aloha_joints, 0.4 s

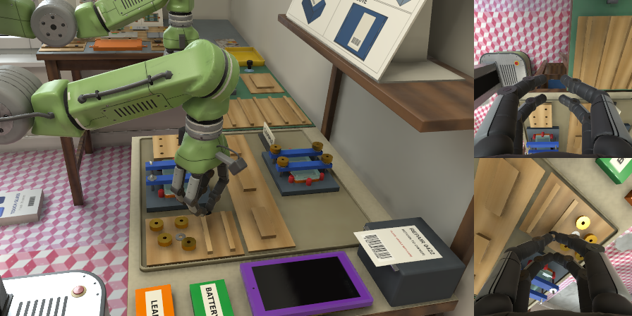R joints 9 -16 75 49 127 143 -102, 486 -249 63, -4 5 -100, -79 -61 0, 3, tips 18 -7 145, 18 11 145, -18 7 146, -18 -6 146. L joints 3 -15 83 47 117 152 -68, 500 216 121, 0 0 -100, 100 -4 0, 21, tips 19 19 147, 18 -18 146, -18 -18 146, -18 18 146. Torso joints 688. Base. Camera 409 -824 512, 21 83 -52, 98 -21 5
[0.046, -0.266, 1.445, 0.821, 2.037, 2.649, -1.189, 0.16, 0.019, 0.019, 0.147, 0.018, -0.018, 0.146, -0.018, -0.018, 0.146, -0.018, 0.018, 0.146, 0.154, -0.275, 1.306, 0.854, 2.209, 2.493, -1.773, 0.02, 0.018, -0.007, 0.145, 0.018, 0.011, 0.145, -0.018, 0.007, 0.146, -0.018, -0.006, 0.146, 0.688, 0.000, 0.000, 0.000]

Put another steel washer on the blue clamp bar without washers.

[0.046, -0.266, 1.444, 0.822, 2.038, 2.648, -1.189, 0.16, 0.019, 0.019, 0.147, 0.018, -0.018, 0.146, -0.018, -0.018, 0.146, -0.018, 0.018, 0.146, -0.084, -0.241, 1.290, 0.877, 2.170, 2.558, -1.581, 0.00, 0.018, -0.004, 0.144, 0.018, 0.007, 0.143, -0.018, 0.001, 0.143, -0.018, 0.000, 0.143, 0.688, 0.000, 0.000, 0.000]
